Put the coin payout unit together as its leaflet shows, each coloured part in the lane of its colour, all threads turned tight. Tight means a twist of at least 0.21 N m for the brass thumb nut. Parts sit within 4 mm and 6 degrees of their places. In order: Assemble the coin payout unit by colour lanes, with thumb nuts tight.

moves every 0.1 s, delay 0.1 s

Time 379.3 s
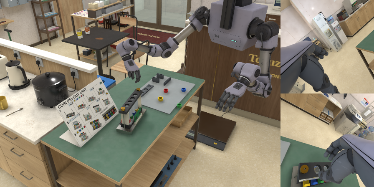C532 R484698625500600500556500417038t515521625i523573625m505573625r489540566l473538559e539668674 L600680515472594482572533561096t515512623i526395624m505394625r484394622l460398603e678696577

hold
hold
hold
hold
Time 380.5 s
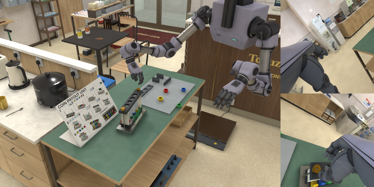C532 R488707628500600500558500419038t515521625i523573625m505573625r489540566l473538559e544670675 L599680519471594483573533559096t515512623i526395624m505394625r484394622l460398603e679696579

R500506500
hold
hold
hold
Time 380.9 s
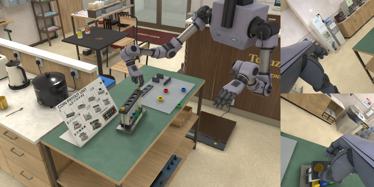C532 R488711628500600500558500419038t515521625i523573625m505573625r489540566l473538559e545670674 L599680519471594483573533559096t515512623i526395624m505394625r484394622l460398603e679696579

hold
R500500501500499500500
R500503501500498500500
R499509500500495500500
R500513499500493500500
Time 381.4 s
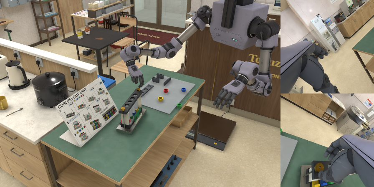C532 R488711628500600500560500420038t515521625i523573625m505573625r489540566l473538559e545670674 L599680519471594483573533559096t515512623i526395624m505394625r484394622l460398603e679696579

R500514499500492500500
R500514500500492500500
R500514500500492500500
R500512500500492501500
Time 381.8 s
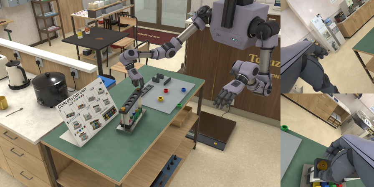C532 R488717628500600500568500426038t515521625i523573625m505573625r489540566l473538559e544668670 L599680519471594483573533559096t515512623i526395624m505394625r484394622l460398603e679696580

R500509500500494501500
R500505500
hold
hold
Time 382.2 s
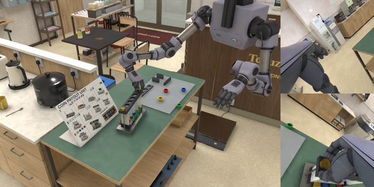C532 R488721628500600500573500432038t515521625i523573625m505573625r489540566l473538559e543666667 L599680519471594483573533559096t515512623i526395624m505394625r484394622l460398603e679696580

hold
R500501500t500504500i500497500m500497500
R500501499500501500500t500506500i500496500m500496500
R500500499500502500500i500496500m500496500
R500500500500504500500t500505500i500496500m500496500
R500500501500509500500t500505500i500496500m500496500
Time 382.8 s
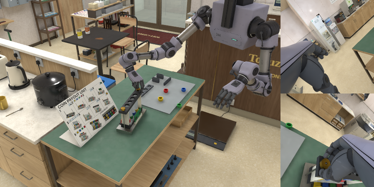C532 R488721627500600500572500431029t515526625i523570625m505570625r489540566l473538559e543666667 L599680519471594483573533559096t515512623i526395624m505394625r484394622l460398603e679696579

R500500500500514500500t500505500i500496500m500496500
R500500500500522500500t500500499i500498500m500496500
R500500500500530500500i500501500m500495500
R500501501500542500500i500501500m500495500
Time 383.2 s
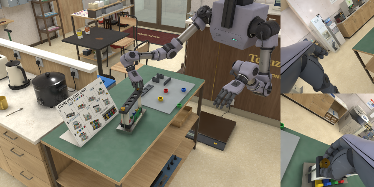C532 R488721628500600500562501421023t515528625i522567625m505565625r489540566l473538559e546671673 L599680519471594483573533559096t515512623i526395624m505394625r484394622l460398603e679696579

R500501501500550500500t501514497i499493498m500496498r500501499l500500499
R501501501500555500500t503527492i499487496m500491495r500500497l500500498
R501501500499556500500t504534486i499483494m500486492l500500497
R501500499499556501500t506532487i499483495m500485493r500500497
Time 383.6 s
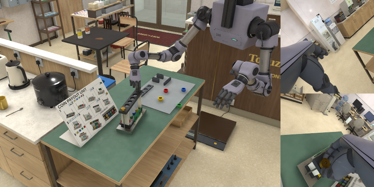C532 R488721628500600502495502400019t513530624i522566625m505563625r489540564l473538558e558683685 L599680519471594483573533559096t515512623i526395624m505394625r484394622l460398603e679696579

R501500499499556501500i499483495r500500497l500500498
R500500499500557501500t508531487m500486494l500500498
R500500499500555501500m500487494r500500497l500500498
R500500498501548501500
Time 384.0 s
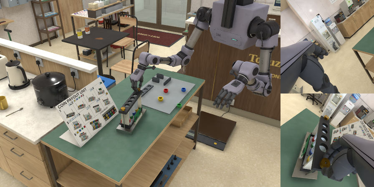C532 R488721628501600500426501433018t512531624i522565625m505562624r489540561l473538555e574691682 L599680519471594483573533559096t515512623i526395624m505394625r484394622l460398603e679696579

R500500498501538501500t508532486r500501497l500501498
R499500498501532501500
R499500498501529501500
R499500498501528500500i499483494r500501499l500501498
